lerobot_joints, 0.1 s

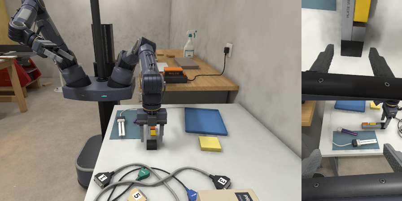R joints -19 15 -13 101 48 66 68, 435 -24 308, 3 86 -50, 99 4 13, 110. L joints 16 63 7 37 -27 73 -4, 665 375 44, 6 1 -100, -6 100 0, 62. Torso joints 474. Camera 1281 384 479, -91 -2 -40, -2 100 1
{"right_j1.pos": -19.3, "right_j2.pos": 15.4, "right_j3.pos": -13.4, "right_j4.pos": 101.0, "right_j5.pos": 48.2, "right_j6.pos": 65.6, "right_j7.pos": 67.9, "right_grip.pos": 100, "left_j1.pos": 16.1, "left_j2.pos": 62.9, "left_j3.pos": 7.2, "left_j4.pos": 37.3, "left_j5.pos": -26.7, "left_j6.pos": 73.2, "left_j7.pos": -4.2, "left_grip.pos": 56, "t1.pos": 473.8}

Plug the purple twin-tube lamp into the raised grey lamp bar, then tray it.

{"right_j1.pos": -19.3, "right_j2.pos": 15.4, "right_j3.pos": -13.4, "right_j4.pos": 101.0, "right_j5.pos": 48.2, "right_j6.pos": 65.5, "right_j7.pos": 67.9, "right_grip.pos": 100, "left_j1.pos": 16.8, "left_j2.pos": 64.8, "left_j3.pos": 6.9, "left_j4.pos": 37.6, "left_j5.pos": -26.7, "left_j6.pos": 70.8, "left_j7.pos": -4.1, "left_grip.pos": 56, "t1.pos": 473.9}
